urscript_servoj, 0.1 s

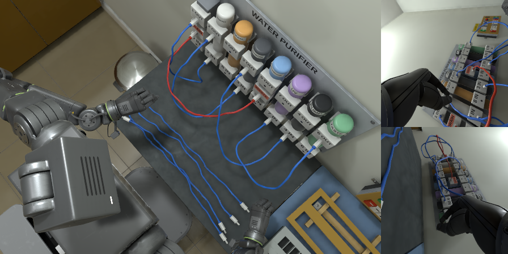R joints -34 35 5 106 -40 18 30, 403 -312 112, 78 -7 -62, 46 74 49, 0, tips 13 32 105, 14 47 105, 6 36 62, -8 34 55, -18 33 50. L joints -31 64 -33 143 -88 -43 84, 345 169 269, 89 -3 -46, -37 56 -74, 0, tips 13 -32 104, 14 -46 105, 5 -36 61, -8 -34 54, -18 -33 48. Torso joints 876. Base. Camera 183 -177 1286, 17 19 -97, 74 -67 0
servoj([-0.5884, 0.6108, 0.0921, 1.8522, -0.6965, 0.3217, 0.5269]) # right
rq_move(255) # right
set_thumb([0.013, 0.032, 0.105]) # right
set_index([0.014, 0.047, 0.105]) # right
set_middle([0.006, 0.036, 0.062]) # right
set_ring([-0.008, 0.034, 0.055]) # right
set_little([-0.018, 0.033, 0.050]) # right
servoj([-0.5426, 1.1113, -0.5698, 2.4898, -1.5358, -0.7556, 1.4604]) # left
rq_move(255) # left
set_thumb([0.013, -0.032, 0.104]) # left
set_index([0.014, -0.046, 0.105]) # left
set_middle([0.005, -0.036, 0.061]) # left
set_ring([-0.008, -0.034, 0.054]) # left
set_little([-0.018, -0.033, 0.048]) # left
set_torso([0.876])
set_base([0.000, 0.000, 0.0000])

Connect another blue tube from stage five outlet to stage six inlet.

servoj([-0.6848, 0.6388, 0.0280, 2.0530, -0.7500, -0.0480, 0.5307]) # right
rq_move(254) # right
set_index([0.013, 0.046, 0.106]) # right
set_middle([0.006, 0.035, 0.061]) # right
set_ring([-0.009, 0.034, 0.055]) # right
servoj([-0.6469, 1.0330, -0.6130, 2.4379, -1.6045, -0.8844, 1.3911]) # left
set_index([0.013, -0.046, 0.105]) # left
set_middle([0.005, -0.037, 0.062]) # left
set_ring([-0.008, -0.034, 0.056]) # left
set_little([-0.017, -0.033, 0.049]) # left
